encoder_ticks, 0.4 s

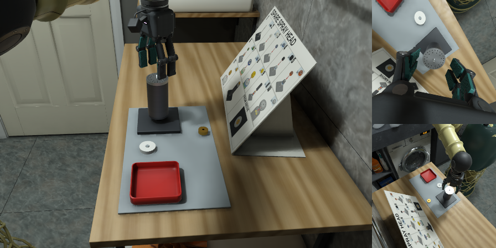R joints 129 2 72 86 -49 -80 40, 642 243 184, 0 1 -100, -56 83 1, 72. Torso joints 424. Camera 644 -502 540, 8 80 -59, 100 -9 2
3519,2076,2869,3028,1490,1140,2499,72,424

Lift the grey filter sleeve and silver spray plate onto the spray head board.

3512,2075,2860,3037,1486,1154,2499,72,424
